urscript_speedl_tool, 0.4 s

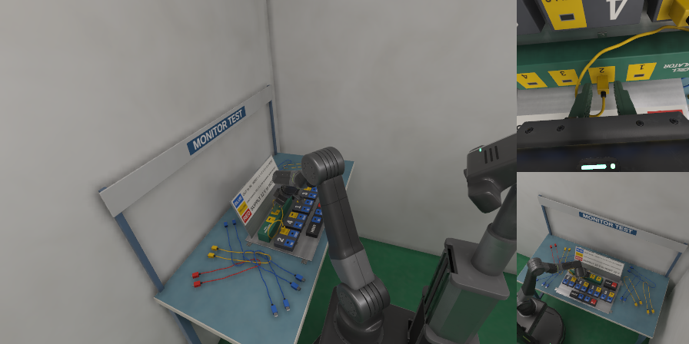R -17 828 972, -44 87 22, -45 0 -89, 32. Base. Camera 920, -7 52 85, 99 13 0

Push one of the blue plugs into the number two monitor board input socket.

speedl(in_tool([-0.006, 0.000, -0.210, 0.00, 0.00, 0.00]), a=5)
rq_move(174)
set_base([0.000, 0.000, 0.000])
